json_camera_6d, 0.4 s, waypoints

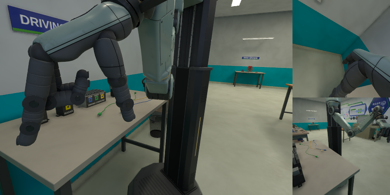R -89 34 201, -3 96 26, -85 12 -52, 81, tips 20 -13 147, 20 121 150, 8 53 90, -13 48 80. Base. Camera 351, 3 -96 -26
{"arm": {"position": [-0.089, 0.034, 0.201], "rotation": [0.533, 0.237, -0.812, -0.845, 0.119, -0.521], "gripper": 0.081, "thumb": [0.020, -0.013, 0.147], "index": [0.020, 0.121, 0.150], "middle": [0.008, 0.053, 0.090], "ring": [-0.013, 0.048, 0.080]}, "base": [0.000, 0.000, 0.000]}

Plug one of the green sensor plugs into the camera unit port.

{"arm": {"position": [-0.094, 0.035, 0.209], "rotation": [0.530, 0.231, -0.816, -0.848, 0.118, -0.517], "gripper": 0.076, "thumb": [0.020, -0.011, 0.148], "index": [0.020, 0.118, 0.150], "middle": [0.008, 0.052, 0.090], "ring": [-0.013, 0.048, 0.081]}, "base": [0.000, 0.000, 0.000]}
